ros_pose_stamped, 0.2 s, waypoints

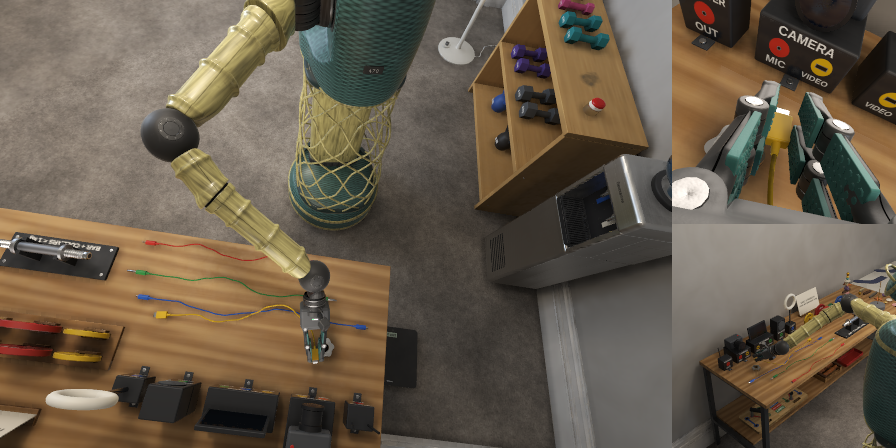R 970 -204 80, 82 0 -57, -1 -100 0, 20. Base. Camera 963 -250 1055, -36 13 -92, 8 99 11
pose: {position: {x: 0.9699, y: -0.2035, z: 0.0799}, orientation: {x: 0.886, y: -0.003, z: 0.464, w: 0.001}}
gripper: {position: 0.0198}
base: {forward: 0.0000, left: 0.0000, turn_left: 0.000}

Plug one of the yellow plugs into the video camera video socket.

pose: {position: {x: 0.9773, y: -0.2114, z: 0.0750}, orientation: {x: 0.859, y: -0.054, z: 0.508, w: 0.029}}
gripper: {position: 0.0061}
base: {forward: -0.0001, left: 0.0000, turn_left: 0.000}
